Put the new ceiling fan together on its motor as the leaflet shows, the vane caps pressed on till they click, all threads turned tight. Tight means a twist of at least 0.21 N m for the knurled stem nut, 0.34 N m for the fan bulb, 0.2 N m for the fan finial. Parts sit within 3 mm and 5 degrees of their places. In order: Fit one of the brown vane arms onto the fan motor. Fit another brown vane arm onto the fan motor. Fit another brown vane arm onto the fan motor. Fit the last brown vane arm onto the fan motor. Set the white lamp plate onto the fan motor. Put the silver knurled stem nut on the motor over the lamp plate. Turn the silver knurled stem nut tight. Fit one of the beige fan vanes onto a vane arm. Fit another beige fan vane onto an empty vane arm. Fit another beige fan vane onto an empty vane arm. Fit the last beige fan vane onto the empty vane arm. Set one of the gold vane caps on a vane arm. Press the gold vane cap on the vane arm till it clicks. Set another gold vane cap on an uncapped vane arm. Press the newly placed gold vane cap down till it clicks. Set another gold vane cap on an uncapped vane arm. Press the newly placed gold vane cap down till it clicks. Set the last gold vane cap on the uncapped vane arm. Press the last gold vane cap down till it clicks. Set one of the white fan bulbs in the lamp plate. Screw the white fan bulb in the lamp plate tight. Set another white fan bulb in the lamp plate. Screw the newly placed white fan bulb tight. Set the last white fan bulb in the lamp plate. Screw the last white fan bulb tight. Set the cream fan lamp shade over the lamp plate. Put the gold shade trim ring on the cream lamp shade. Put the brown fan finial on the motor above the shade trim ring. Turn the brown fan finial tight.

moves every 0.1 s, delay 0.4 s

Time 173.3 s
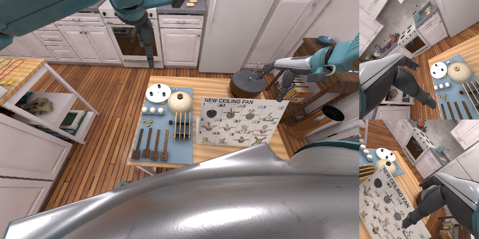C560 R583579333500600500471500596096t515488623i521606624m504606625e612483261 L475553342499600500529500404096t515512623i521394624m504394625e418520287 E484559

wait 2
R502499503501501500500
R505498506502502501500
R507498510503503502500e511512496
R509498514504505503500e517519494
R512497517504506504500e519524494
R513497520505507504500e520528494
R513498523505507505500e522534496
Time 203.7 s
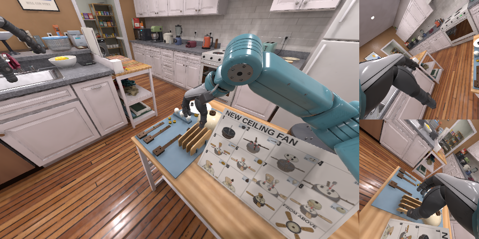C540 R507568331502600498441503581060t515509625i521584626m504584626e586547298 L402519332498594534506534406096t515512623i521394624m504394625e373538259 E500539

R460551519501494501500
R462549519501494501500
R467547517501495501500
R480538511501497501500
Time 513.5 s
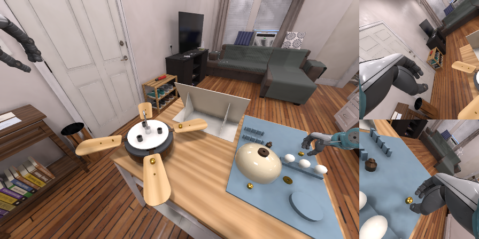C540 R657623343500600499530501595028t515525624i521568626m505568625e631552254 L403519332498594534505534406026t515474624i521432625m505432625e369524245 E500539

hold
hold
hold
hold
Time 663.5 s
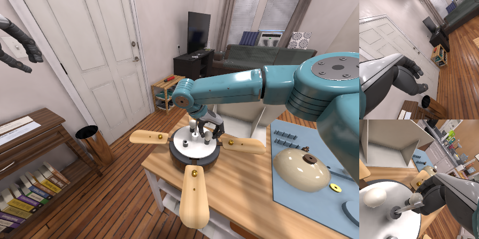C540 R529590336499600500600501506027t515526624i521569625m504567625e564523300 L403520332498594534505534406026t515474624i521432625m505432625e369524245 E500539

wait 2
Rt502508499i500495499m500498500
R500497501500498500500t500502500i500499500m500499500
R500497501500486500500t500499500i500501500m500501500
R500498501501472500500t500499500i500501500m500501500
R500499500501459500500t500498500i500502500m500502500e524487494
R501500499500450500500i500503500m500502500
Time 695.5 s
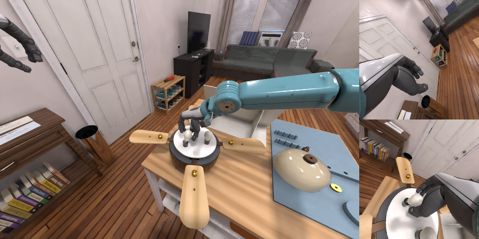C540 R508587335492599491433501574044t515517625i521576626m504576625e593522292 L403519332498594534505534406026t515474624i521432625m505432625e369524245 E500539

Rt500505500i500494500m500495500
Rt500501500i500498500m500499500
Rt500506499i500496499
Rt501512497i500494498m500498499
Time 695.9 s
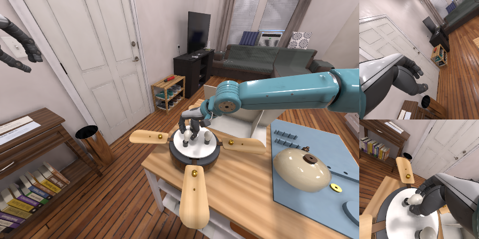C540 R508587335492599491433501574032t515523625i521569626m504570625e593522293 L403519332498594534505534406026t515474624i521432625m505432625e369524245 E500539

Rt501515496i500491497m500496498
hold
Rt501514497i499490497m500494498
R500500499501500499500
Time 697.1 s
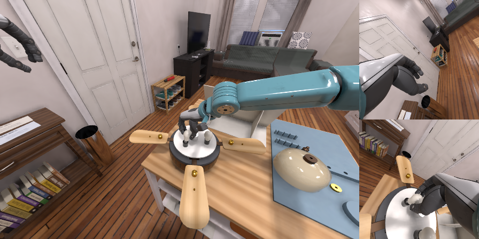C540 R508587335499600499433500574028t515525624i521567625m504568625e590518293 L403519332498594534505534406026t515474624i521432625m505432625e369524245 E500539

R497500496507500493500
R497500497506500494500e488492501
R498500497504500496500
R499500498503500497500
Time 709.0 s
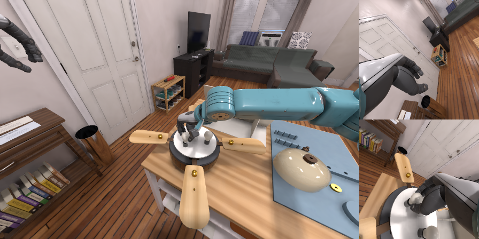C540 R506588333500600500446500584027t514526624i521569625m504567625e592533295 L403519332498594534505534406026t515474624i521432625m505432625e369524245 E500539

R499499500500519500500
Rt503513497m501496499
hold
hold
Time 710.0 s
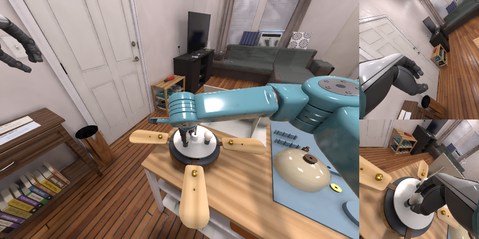C540 R506588333499600500530500595028t514525624i522568625m504567625e571532301 L403519332498594534505534406026t515474624i521432625m505432625e369524245 E500539

R501500500500447500500t500498500i500503500m500503500e544503487
R501500500500446500500t500497500
R501500500500449500500e529500488
R501500500500452501500t500499500m500502500
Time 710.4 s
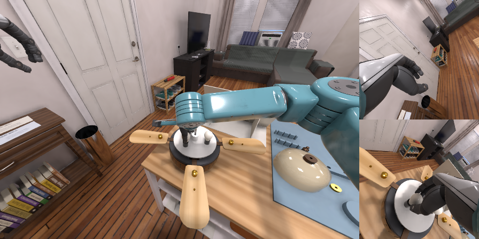C540 R506588333499600500509500600031t514523625i521570626m504568626e577532300 L403519332498594534505534406026t515474624i521432625m505432625e369524245 E500539

R501500501500455501500t501500500
R501501501500457500500
R500500501501457500500
R500500500501456500500
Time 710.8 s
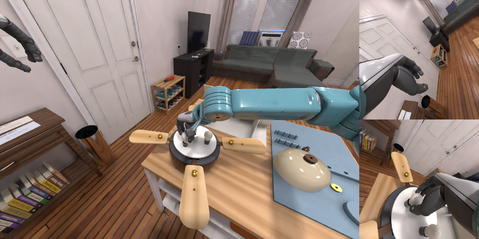C540 R506588332500600500438500578036t514521625i521572626m504571626e592533295 L403519332498594534505534406026t515474624i521432625m505432625e369524245 E500539

R500500500500465500500
R499500500500482501500
hold
hold
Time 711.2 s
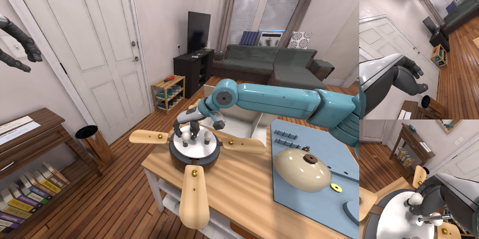C540 R506587333500600500402500518037t515521625i521573626m504573626e592540296 L403519332498594534505534406026t515474624i521432625m505432625e369524245 E500539

R501500500500500499500
hold
R500500500
Rt500506500i500494500m500494500
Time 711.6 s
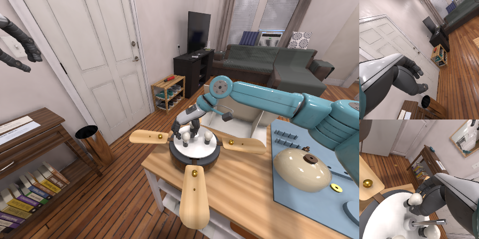C540 R506587333499600500400499494037t515521625i521573626m504573626e589543297 L403519332498594534505534406026t515474624i521432625m505432625e369524245 E500539

hold
Rt500506500i500493500m500494500
Rt500501499i500499499m500494499
R500500500500508500500t501505499i499495499m500498499
R500501500500522500500t501510498i499492498m500498499
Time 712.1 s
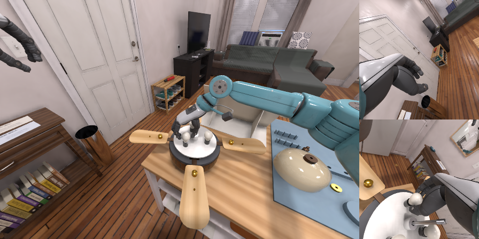C540 R506587333499600500400499494036t515521625i521572626m504572626e589542297 L403519332498594534505534406026t515474624i521432625m505432625e369524245 E500539

R501500500500533500500t502515497i499490498m500497499
R501500499500539500500m500497499
R500500499500541500500t502513497
R500500499500543501500t502512497m500496498
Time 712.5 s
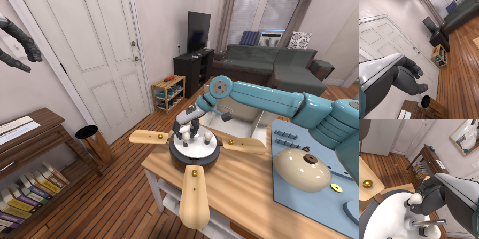C540 R506587333500600500400500502029t515524625i521569626m504567626e591541296 L403519332498594534505534406026t515474624i521432625m505432625e370524245 E500539

R499500500500545501500
R499500500499547501500
R499500500499552500500
R499499500500556500500
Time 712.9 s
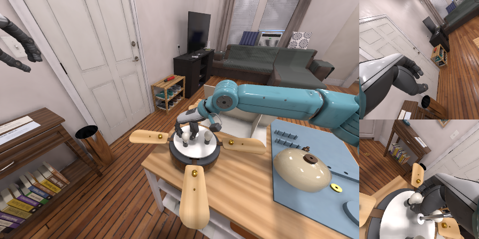C540 R506588333500600500417500556027t514526624i521569626m504567626e594534294 L403519332498594534505534406026t515474624i521432625m505432625e369524245 E500539

R499499500500556500500
R499499500500549500500e457497510
R499499500500529499500
R499499500500511499500
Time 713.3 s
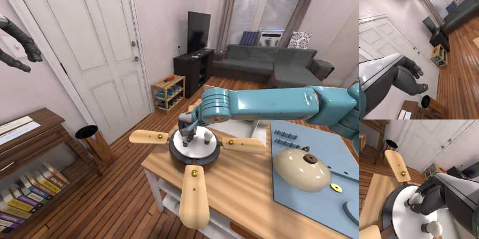C540 R506588333500600500474500597027t514525624i521568626m504566625e583532299 L403519332498594534505534406026t515474624i521432625m505432625e369524245 E500539

hold
hold
Rt502509498i500494498m500498499
R499499500500497500500t501503500i500498500m500499500
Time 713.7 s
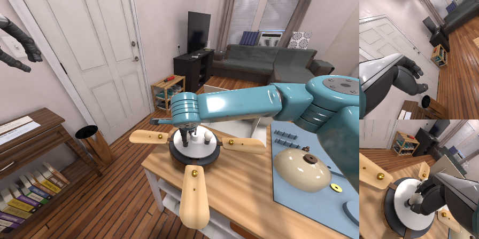C540 R506588333499600501529500596027t513525624i521568626m504566625e572531301 L403519332498594534505534406026t515474624i521432625m505432625e370524245 E500539

R499499500500485500500t500499500i500501500m500501500
R500499500500471500500t500499500i500501500m500501500
R500500500500457500500t500498500i500502500m500502500
R501500499500447500500t500498500i500503500m500502500e544504487
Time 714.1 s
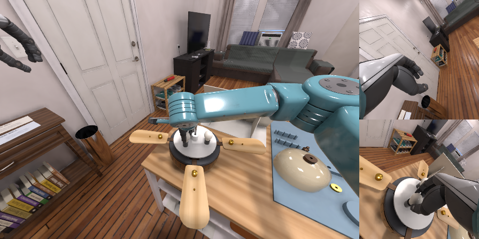C540 R506588333500600500529500596028t513525624i521568626m504567625e572531301 L403519332498594534505534406026t515474624i521432625m505432625e369524245 E500539

R501500500500446500500t500497500i500504500m500504500
R501500500500449500500i500503500m500503500e528499488
R501500500500452500500t500499500
R501499501500455501500t501500500
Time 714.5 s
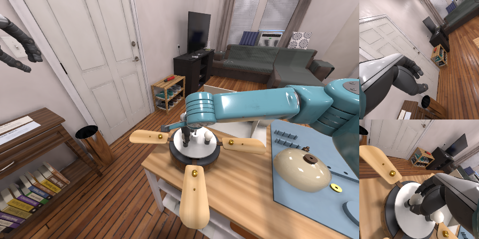C540 R506588332500600500471500596033t514522625i521570626m503569625e586533298 L403519332498594534505534406026t515474624i521432625m505432625e369524245 E500539

R501500501500457501500t501501500
R500500502500457500500i500499500m501501500
R500501501500456499500t501501500
R499500499500465500500
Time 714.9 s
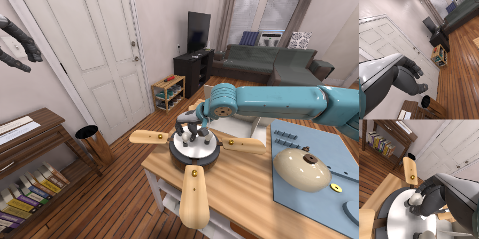C540 R506588332500600500420500560038t514520625i521573626m503572625e594533295 L403519332498594534505534406026t515474624i521432625m505432625e369524245 E500539

R499500499500482501500
hold
hold
hold
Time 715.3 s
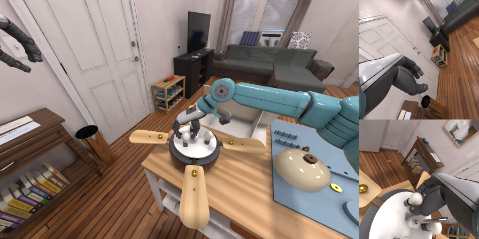C540 R506588333500600500400500498037t515521625i521572626m504573625e590542297 L403519332498594534505534406026t515474624i521432625m505432625e370524245 E500539

Rt500506500i500493500m500495500
hold
Ri500493500m500495500
R500500500500503500500t500500499i500498499m500495500
R500500500500514500500m500494500
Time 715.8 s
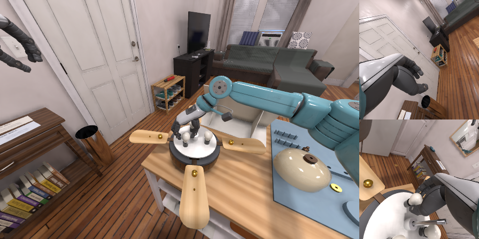C540 R506588333499600500400499494035t515522625i521571626m504572625e589542297 L403519332498594534505534406026t515474624i521432625m505432625e369524245 E500539

R501500500500527499500t501504499i499494498m500499499
R501500500500537500500t501510499i499491499m500500499
R501500500500541500500t502514498i499489498m500498498
R501500499500542500500t501514497i499488497e504486497
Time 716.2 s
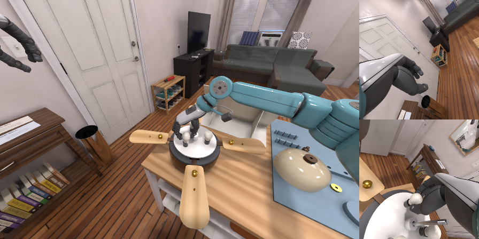C540 R506588333499600500400499503030t515523624i522569626m504566626e591541297 L403519332498594534505534406026t515474624i521432625m505432625e370524245 E500539

R500500500500544500500i499487497m500496499
R499500500500545501500
R500500500500549500500
R500500500500555500500
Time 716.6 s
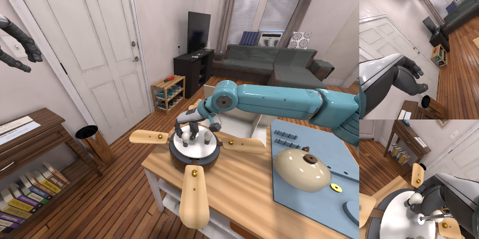C540 R506588333500600500417500556027t515525624i521568626m504567625e595535295 L403519332498594534505534406026t515474624i521432625m505432625e369524245 E500539

R499500500500557500500e456494514
R499500500500554500500
R499499500500539500500
R500499499500518500500t504514497i499489497
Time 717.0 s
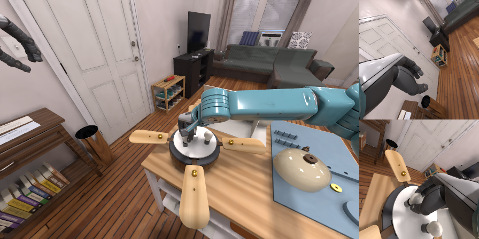C540 R506588333500600500474500597027t514525624i521567626m504567625e585533298 L403519332498594534505534406026t515474624i521432625m505432625e369524245 E500539

R500499499500505500500
hold
Rt503513497
Rt501506499i500495499m500499499
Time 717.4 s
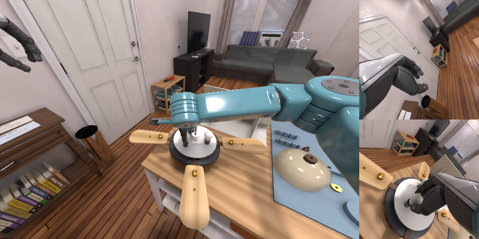C540 R506588333500600501529500596027t513525624i521567626m504566625e572532301 L403519332498594534505534406026t515474624i521432625m505432625e370524245 E500539

Rt500499500i501500500m500501500
R499499500500491500500i500501500
R500500500500477500500t500498500i500501500m500502500e520498496
R500500500500461500500t500498500i499502500m500502500
R501500500500449500500t500497500i500503500m500503500e543502488
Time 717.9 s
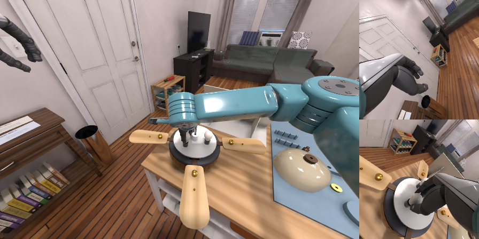C540 R506588332500600500530500595029t514524624i522568627m504567625e571532301 L403519332498594534505534406026t515474624i521432625m505432625e369524245 E500539

R501500500500446500500t500496500i500506499m500504500
R501500500500449500500t501498500i500503499e533502487
R501501500500452500500t501500500
R501500501500455501500
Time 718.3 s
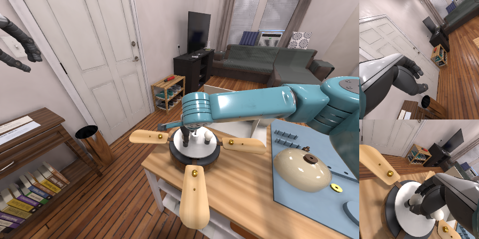C540 R506588333500600500479500598034t514522625i521570627m504570626e584532298 L403519332498594534505534406026t515474624i521432625m505432625e369524245 E500539

R501500501500457501500i500499500
R501500501500458500500t500501500
R500500500500457500500
R499500500500458500500
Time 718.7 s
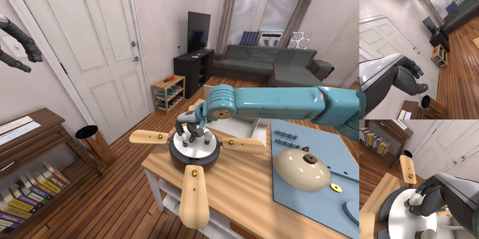C540 R506588333500600500420500560038t515520624i521573626m504573626e594534295 L403519332498594534505534406026t515474624i521432625m505432625e369524245 E500539

R499500500500472500500
hold
hold
hold
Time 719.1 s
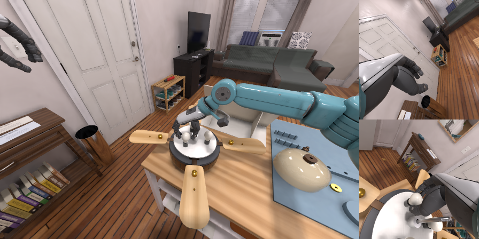C540 R506588333500600500400500503037t515521624i521573626m504573626e591541297 L403519332498594534505534406026t515474624i521432625m505432625e369524245 E500539

Rt500503500i500496500m500497500
Rt500505500i500494500m500494500
Rt500505500i500494500
R501500500500503500500t500500499i500499500m500494500
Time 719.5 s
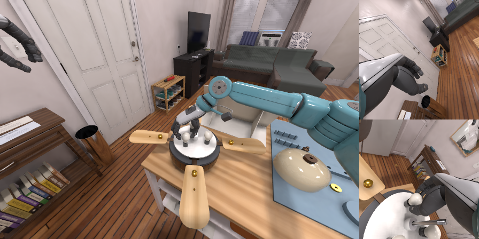C540 R506588333500600500400500494037t515521624i521573626m504573626e589542297 L403519332498594534505534406026t515474624i521432625m505432625e369524245 E500539

R501501500500515500500m500494500
R501501500500528500500t500502499i500496499m500499499
R500500500500536500500t501507500i499493499m500499499
R500499500500540500500t501512499i499491498m500497498
R500499500500542500500t501513498i499490498
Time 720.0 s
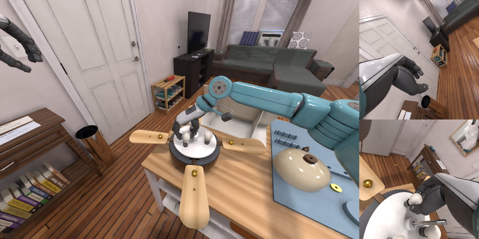C540 R506588333500600500400500498031t515523624i522570626m504567626e590542297 L403519332498594534505534406026t515474624i521432625m505432625e369524245 E500539

R500499499500544501500m500496498
R500499500501546501500
R500499500500549500500
R499499500500555500500
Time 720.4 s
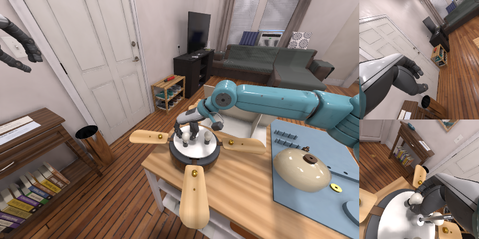C540 R506588333501600500413501549028t515525624i521568626m504567625e594535295 L403519332498594534505534406026t515474624i521432625m505432625e369524245 E500539

R499499500500556501500
R499499500501554501500e454497512
R499499500500539500500
R499499500500519499500
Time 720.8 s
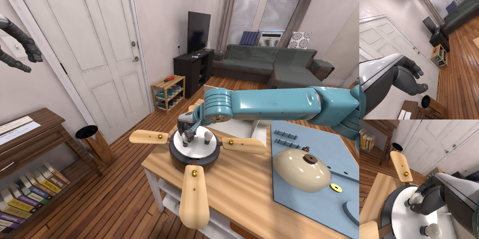C540 R506588333500600499464501593027t514526624i521568626m504567625e585532298 L403519332498594534505534406026t515474624i521432625m505432625e369524245 E500539

hold
hold
hold
hold
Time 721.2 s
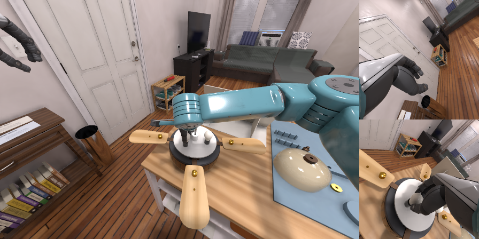C540 R506588332499600500528500596027t513525624i521568626m504566625e572531301 L403519332498594534505534406026t515474624i521432625m505432625e370524245 E500539

hold
R499498500t504512497m501496499
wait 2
Rt502508498i500493498m500497499
R499498500500497500500t500502500i500498500m500499500
R499498500500485500500t500499500i500501500m500501500
R499498500500471501500t500499500i500502500m500502500
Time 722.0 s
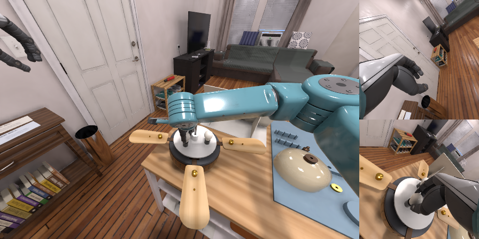C540 R506588332500600500530500595027t514525624i521568626m504567625e571531301 L403519332498594534505534406026t515474624i521432625m505432625e369524245 E500539

R500499500500457501500t500499500i500502500m500502500e540499490
R501500500500447500500t500498500i500503500m500502500
R502500500500447500500t499497500i500504500m500504500
R501501500500450500500t499497500e530502488
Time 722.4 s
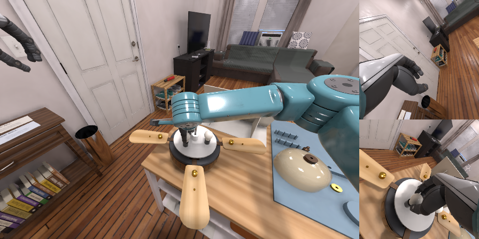C540 R506588333500600500509500600031t514523625i522569626m504568626e577531300 L403519332498594534505534406026t515474624i521432625m505432625e370524245 E500539

R500501500500453500500t500499500
R500499501500456501500
R501500501500458501500t501501500
R501500501500457500500i499499500
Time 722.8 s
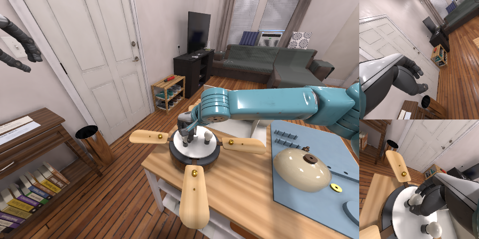C540 R506588332500600500438500579038t514520625i522573626m504572626e592532295 L403519332498594534505534406026t515474624i521432625m505432625e369524245 E500539

R500501500501456500500t501501500
R499500500501463500500
R500500499500480500500
R500500499
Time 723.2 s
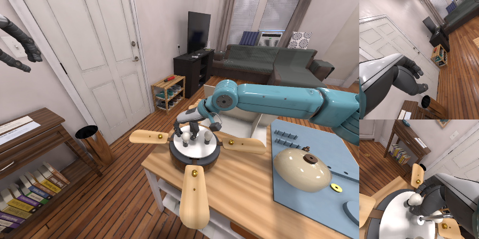C540 R506587333500600500404500527038t514520625i521573626m504573626e593537295 L403519332498594534505534406026t515474624i521432625m505432625e369524245 E500539

hold
R500500500500500500500
hold
hold
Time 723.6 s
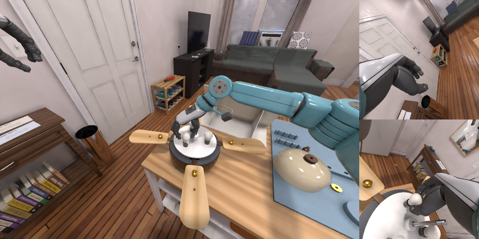C540 R506587333499600500400499494037t515521625i521573626m504573626e589542297 L403519332498594534505534406026t515474624i521432625m505432625e369524245 E500539

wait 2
R501501500
R501502501
hold
R500500500
hold
Rt501503500i500495500m500497500
Rt501506500i500492500m500494500
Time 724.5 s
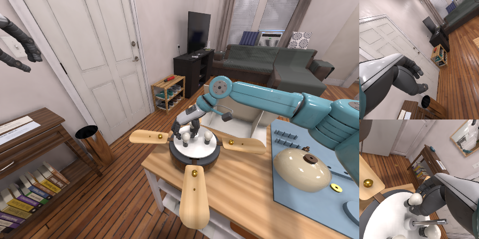C540 R506588333499600500400499494037t515521625i521573626m504573626e589542297 L403519332498594534505534406026t515474624i521432625m505432625e369524245 E500539

hold
Rt500505500i500497499m500494500
R500500500500502500500t500500499m500494500
R500500500500513500500m500496500
R501500500500527500500t500507499i500491499m500499499
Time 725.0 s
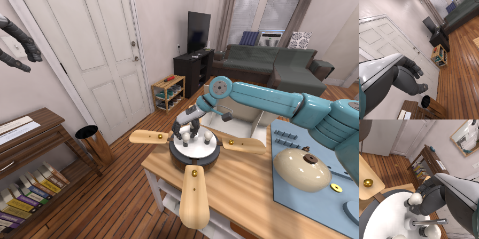C540 R506588333499600500400499494033t515523625i521570626m504571626e589542297 L403519332498594534505534406026t515474624i521432625m505432625e369524245 E500539

R501500500500536500500t501512498i500489498m501498498
R501500500500540500500t502516497i500487497m501497498
R500500499500542500500t503514497m500496498
R500500499500544500500
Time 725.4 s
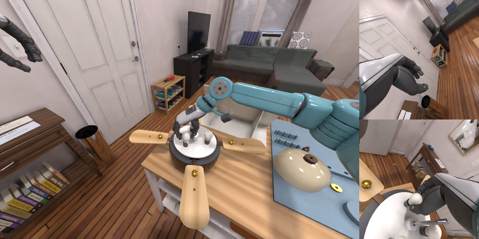C540 R506588333500600500400500507030t515523624i521569626m504565626e592540296 L403519332498594534505534406026t515474624i521432625m505432625e370524245 E500539

R500499499500545500500
R499499499500549500500
R499500499500554500500
R498499499500556500500
